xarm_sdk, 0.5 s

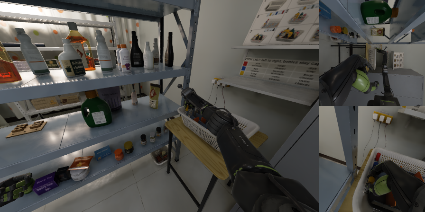R 657 -604 865, 40 -2 -92, -1 -100 1, 12, tips 15 34 124, 24 59 125, 6 62 126, -10 43 56, -22 41 51. L 480 276 904, -47 -75 47, -65 65 40, 24, tips 15 -19 124, 16 -74 125, 7 -44 74, -10 -40 66, -21 -39 60. Base. Head -29 29. Camera 102 -43 1286, 77 -42 -48, -48 -88 0
right.set_servo_cartesian([656.9, -603.9, 864.7, 179.1, -23.7, 0.0])
right.set_gripper_position(105)
right.move_thumb(15.3, 33.5, 123.6)
right.move_index(23.9, 58.5, 125.1)
right.move_middle(5.5, 62.1, 125.7)
right.move_ring(-10.1, 42.7, 56.2)
right.move_little(-21.5, 41.4, 51.3)
left.set_servo_cartesian([480.0, 276.1, 904.3, 39.8, -51.9, 11.4])
left.set_gripper_position(216)
left.move_thumb(14.9, -19.5, 124.0)
left.move_index(15.5, -73.7, 124.8)
left.move_middle(6.6, -44.0, 74.1)
left.move_ring(-9.9, -40.2, 66.0)
left.move_little(-21.1, -39.1, 59.8)
base.move(0.0, 0.0, 0.0)
head.move(-28.6, 28.5)

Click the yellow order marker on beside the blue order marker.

right.set_servo_cartesian([654.7, -603.5, 861.2, 179.0, -23.5, 0.0])
right.set_gripper_position(1)
right.move_thumb(17.7, 55.6, 115.5)
right.move_index(21.7, 47.6, 121.1)
right.move_middle(5.5, 47.5, 119.2)
right.move_ring(-10.3, 43.0, 55.8)
right.move_little(-21.1, 41.4, 51.3)
left.set_servo_cartesian([480.3, 275.9, 904.1, 39.7, -51.9, 11.5])
left.set_gripper_position(211)
left.move_thumb(15.0, -19.7, 124.1)
left.move_middle(6.6, -43.6, 73.4)
left.move_ring(-9.9, -40.2, 65.8)
left.move_little(-21.6, -39.0, 59.3)
base.move(0.1, 0.0, 0.0)
